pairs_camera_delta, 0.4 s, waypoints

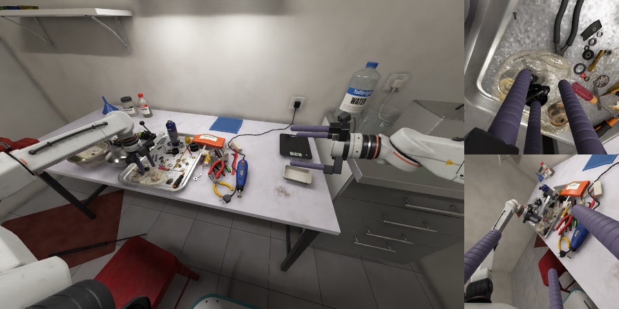R 200 -38 483, -85 -11 51, 50 -46 74, 116. L -413 65 746, 4 75 66, 81 -42 42, 48. Camera 1313, 0 -76 -65

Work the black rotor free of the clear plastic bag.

R: position x=+0 y=+0 z=+0 rotation rx=+0.1 ry=+0.0 rz=+0.0 | L: position x=+2 y=+1 z=+2 rotation rx=-0.1 ry=+2.2 rz=+1.2 grip=+10
